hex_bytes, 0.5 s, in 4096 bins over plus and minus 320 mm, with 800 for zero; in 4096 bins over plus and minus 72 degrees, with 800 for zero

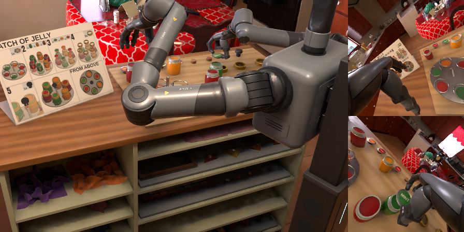R 226 744 1649, 1 100 1, -57 -1 82, 27, tips 17 16 108, 27 76 109, 6 45 65, -13 42 58. L -89 584 1320, 0 100 0, 69 0 -72, 96, tips 17 13 122, 29 -106 123, 6 -107 125, -18 -107 121. Base. Camera 870, 2 54 84, 100 -4 0

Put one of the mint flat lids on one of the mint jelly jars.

8028028EC800800800DF7800800800800800800800800800800800800800800800800800800000800800800800800800800800800800800800800800800
